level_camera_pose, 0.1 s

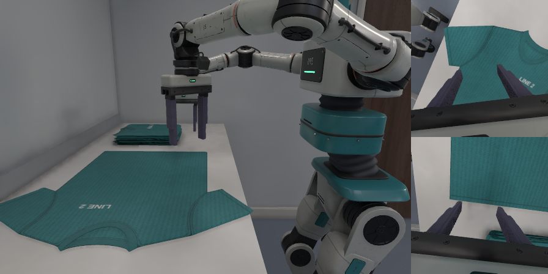R -96 275 1177, 0 100 0, -100 0 2, 83. L -46 185 687, 1 100 0, -78 1 -63, 83. Base. Camera 399, 0 26 97, 100 -1 0
R476569544500600500400500502083 L488546422501600500422501437083 B500500500

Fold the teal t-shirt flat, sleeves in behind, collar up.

R476572544500600500400500502081 L485553415500600500415499448081
